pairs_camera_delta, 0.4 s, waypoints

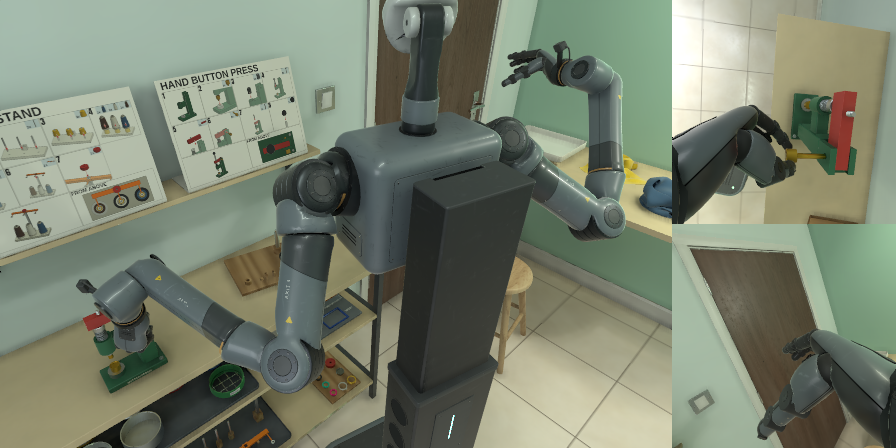R 477 -419 1203, -76 9 64, 39 -72 57, 96, tips 17 -13 122, 29 106 123, 6 107 125, -18 107 121. L -445 230 1013, -1 -3 100, 21 -98 -2, 6, tips 17 -31 123, 25 -61 124, 6 -45 63, -14 -43 56. Base. Camera 946, -1 -84 -54

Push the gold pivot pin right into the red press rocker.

R: position x=+0 y=+0 z=+0 | L: position x=-3 y=-1 z=+2 grip=-6 thumb thumb_x=+2 thumb_y=-10 thumb_z=-3 index index_x=-1 index_y=+10 index_z=-3 middle middle_x=+0 middle_y=+0 middle_z=+0 ring ring_x=+0 ring_y=+0 ring_z=+0 | base forward=+0 left=+0 turn_left=+0.0
